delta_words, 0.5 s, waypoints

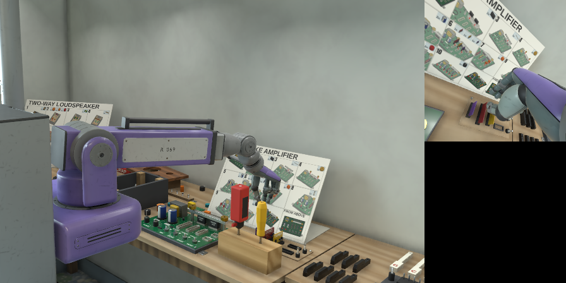R 180 503 1488, -1 100 1, 81 0 59, 16, tips 15 32 122, 24 63 123, 6 63 123, -9 31 79, -18 32 71. Base. Camera 646, 1 21 98, 100 -3 0

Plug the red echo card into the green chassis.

R right 10 down 13 near 15 cw 39 open 1t500500500i500500501m500500500r500500500l500500501 B500500500
